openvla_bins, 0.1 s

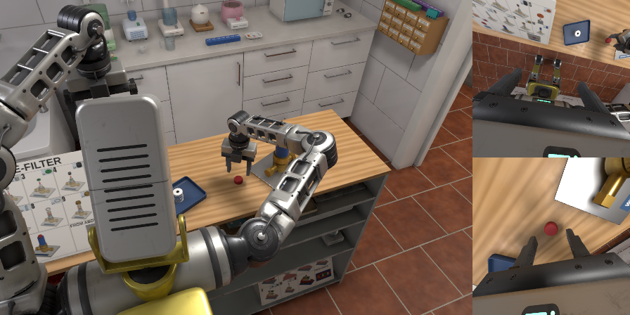R 9 44 1227, -1 73 69, 97 17 -17, 58. L -277 -83 767, -1 73 69, 94 -23 26, 110. Base. Camera 931, 1 -73 -68

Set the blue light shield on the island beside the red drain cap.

130 116 118 128 128 128 134 128 128 128 128 128 128 255 128 128 128
